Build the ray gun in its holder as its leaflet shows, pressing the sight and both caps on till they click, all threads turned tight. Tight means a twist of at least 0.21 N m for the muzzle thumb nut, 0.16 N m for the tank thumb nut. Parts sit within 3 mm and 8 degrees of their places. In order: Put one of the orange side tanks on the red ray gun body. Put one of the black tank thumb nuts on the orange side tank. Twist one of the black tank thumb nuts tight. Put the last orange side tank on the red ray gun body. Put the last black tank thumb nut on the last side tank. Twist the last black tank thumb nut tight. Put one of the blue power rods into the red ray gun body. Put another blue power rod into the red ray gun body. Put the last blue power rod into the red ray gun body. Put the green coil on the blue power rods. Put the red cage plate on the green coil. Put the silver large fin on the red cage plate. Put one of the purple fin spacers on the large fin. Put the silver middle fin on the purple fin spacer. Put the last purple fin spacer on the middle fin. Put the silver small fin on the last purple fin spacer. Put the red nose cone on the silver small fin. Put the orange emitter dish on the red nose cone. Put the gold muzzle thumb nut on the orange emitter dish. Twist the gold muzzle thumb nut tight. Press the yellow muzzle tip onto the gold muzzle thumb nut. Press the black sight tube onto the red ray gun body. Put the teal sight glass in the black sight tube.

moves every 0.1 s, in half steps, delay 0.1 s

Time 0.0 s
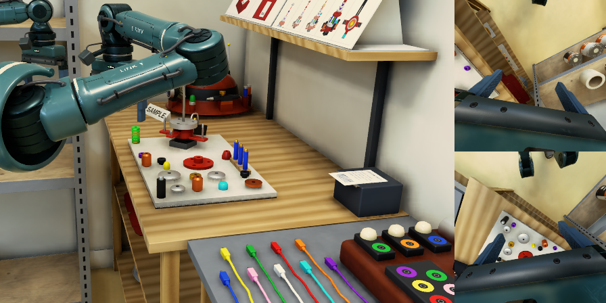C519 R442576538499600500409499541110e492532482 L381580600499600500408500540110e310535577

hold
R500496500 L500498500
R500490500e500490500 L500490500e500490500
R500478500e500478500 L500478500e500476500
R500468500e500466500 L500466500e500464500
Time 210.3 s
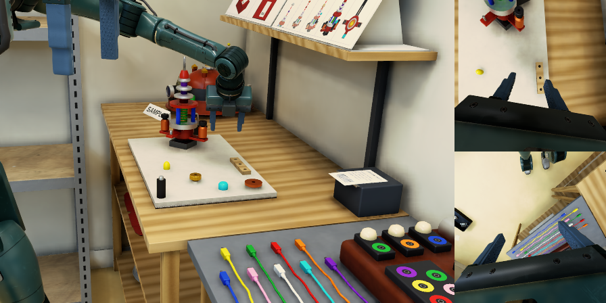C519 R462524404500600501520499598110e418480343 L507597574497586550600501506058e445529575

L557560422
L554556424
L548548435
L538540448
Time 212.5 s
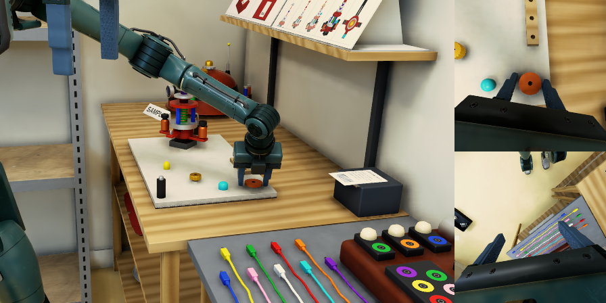C519 R462524404500600501520499598110e418480343 L522621552497586550600501505043e459543550

hold
hold
L500496500
L498484501
L495470507
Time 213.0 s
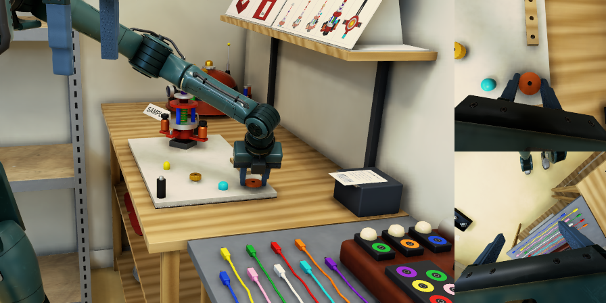C519 R462524404500600501520499598110e418480343 L521620552497586550600500505042e459543551

L483454524500496500500
L469444544500494500500
L457436561500492500500
L449430568501492502500
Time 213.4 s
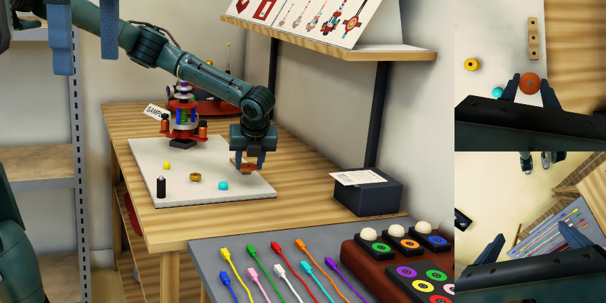C519 R462524404500600501520499598110e418480343 L516609560496586550600500508042e454537563

L448426572500492503500
L446428573500492503500
L447426574500492500500
L448426572500492500500
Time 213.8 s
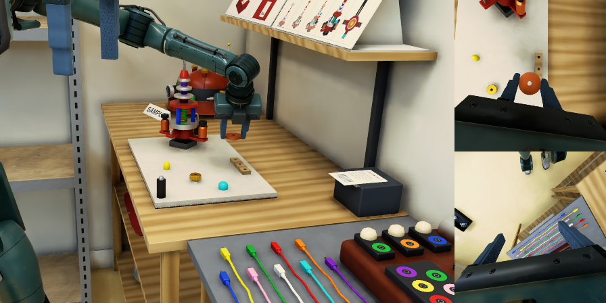C519 R462524404500600501520499598110e418480343 L505593575493586550599500514042e443527578

L448426572500492500500
L448426572501490502500
L448426572501490502500
L448426572500492500500
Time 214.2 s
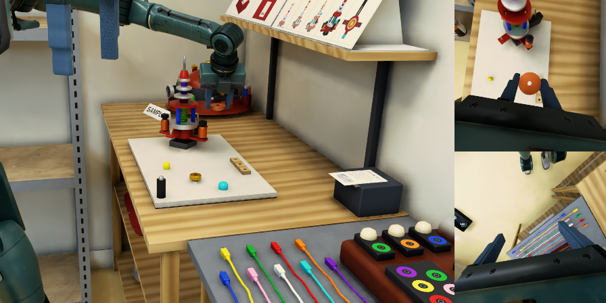C519 R462524404500600501520499598110e418480343 L495577591489586550598500520042e431516587

L448428572498492501500
L449426573498492501500
L450426572500492500500
L449426570500492500500
